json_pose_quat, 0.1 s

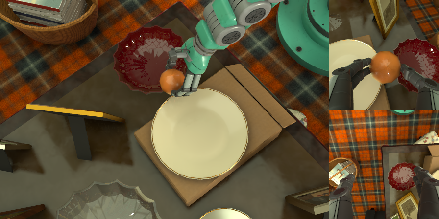R 716 -277 309, 0 0 -100, 0 100 0, 126, tips 0 -75 146, 12 74 147, -12 74 147. L 891 8 166, 50 -18 -84, -34 -94 0, 61, tips 0 43 145, 12 -35 147, -12 -35 147. Camera 1144 417 1135, -17 -34 -92, -79 61 -8
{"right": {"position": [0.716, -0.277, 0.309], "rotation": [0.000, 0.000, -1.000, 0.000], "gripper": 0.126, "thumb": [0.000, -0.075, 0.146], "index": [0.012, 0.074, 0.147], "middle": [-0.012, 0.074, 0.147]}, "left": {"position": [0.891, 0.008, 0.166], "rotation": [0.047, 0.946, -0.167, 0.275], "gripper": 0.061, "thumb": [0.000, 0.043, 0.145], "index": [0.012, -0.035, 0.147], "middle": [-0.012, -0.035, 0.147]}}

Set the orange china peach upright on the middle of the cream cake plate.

{"left": {"position": [0.899, 0.063, 0.166], "rotation": [0.049, 0.946, -0.167, 0.273], "gripper": 0.046, "thumb": [0.000, 0.016, 0.140], "index": [0.012, -0.014, 0.142], "middle": [-0.012, -0.014, 0.142]}}
